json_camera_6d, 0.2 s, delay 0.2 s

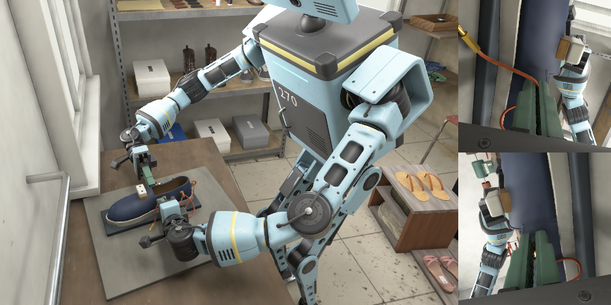R -243 99 1109, 44 68 -59, -12 70 71, 5. L -199 149 1038, -43 -33 84, -8 -91 -40, 2. Base. Camera 784, 2 -83 -56
{"right": {"position": [-0.243, 0.099, 1.109], "rotation": [-0.888, 0.242, -0.391, -0.122, 0.697, 0.707], "gripper": 0.005}, "left": {"position": [-0.199, 0.149, 1.038], "rotation": [-0.899, 0.236, -0.368, -0.075, -0.912, -0.402], "gripper": 0.002}, "base": [0.000, 0.000, 0.000]}

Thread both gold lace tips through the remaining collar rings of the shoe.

{"right": {"position": [-0.257, 0.100, 1.107], "rotation": [-0.890, 0.240, -0.388, -0.123, 0.692, 0.711], "gripper": 0.000}, "left": {"position": [-0.195, 0.151, 1.023], "rotation": [-0.892, 0.253, -0.376, -0.096, -0.916, -0.389], "gripper": 0.000}, "base": [0.000, 0.000, 0.000]}
